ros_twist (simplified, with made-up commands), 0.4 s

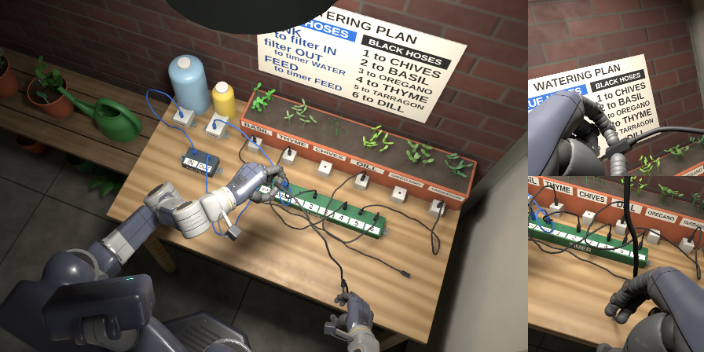R 356 -372 1042, -1 42 -91, 100 3 0, 29, tips 15 25 124, 24 69 126, 6 69 125, -10 40 66, -21 39 60. L 502 -117 1307, 53 -52 -67, -79 0 -62, 2, tips 19 -34 106, 19 -57 108, 6 -46 62, -10 -43 56, -22 -42 51. Base. Camera 76 -327 2372, 36 22 -91, 48 -87 -2

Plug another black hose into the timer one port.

right_twist: {linear: {x: 0.000, y: 0.000, z: 0.000}, angular: {x: 0.00, y: 0.00, z: 0.00}}
right_gripper: {position: 0.028}
right_thumb: {thumb_x: 0.000, thumb_y: 0.000, thumb_z: 0.000}
right_index: {index_x: 0.000, index_y: 0.000, index_z: 0.000}
right_middle: {middle_x: 0.000, middle_y: 0.000, middle_z: 0.000}
right_ring: {ring_x: 0.000, ring_y: 0.000, ring_z: 0.000}
right_little: {little_x: 0.000, little_y: 0.000, little_z: 0.000}
left_twist: {linear: {x: -0.037, y: 0.126, z: -0.111}, angular: {x: -0.09, y: 0.29, z: 0.06}}
left_gripper: {position: 0.000}
left_thumb: {thumb_x: 0.000, thumb_y: 0.000, thumb_z: 0.000}
left_index: {index_x: 0.000, index_y: 0.000, index_z: 0.000}
left_middle: {middle_x: 0.000, middle_y: 0.000, middle_z: 0.000}
left_ring: {ring_x: 0.000, ring_y: 0.000, ring_z: 0.000}
left_little: {little_x: 0.000, little_y: 0.000, little_z: 0.000}
cmd_vel: {linear: {x: 0.000, y: 0.000}, angular: {z: 0.000}}
